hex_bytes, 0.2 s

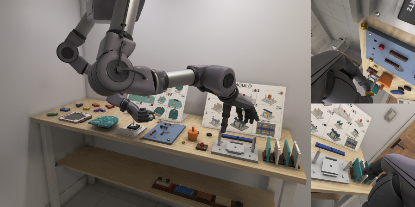R 287 290 737, 11 99 8, 80 -14 59, 96, tips 15 -12 123, 26 105 124, 5 106 125, -16 106 122, -40 102 103. L -8 393 1100, 97 5 22, -16 -53 83, 2, tips 15 -34 125, 21 -57 126, 5 -44 67, -12 -41 59, -27 -39 54. Base. Camera 511, 1 28 96, 100 -2 0

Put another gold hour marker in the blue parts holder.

8008008008008008000008008008008008008008008008008008008008008008007FA78D7FC7B78EB67DFFF800800800800800800800800800800800800800800800800800800
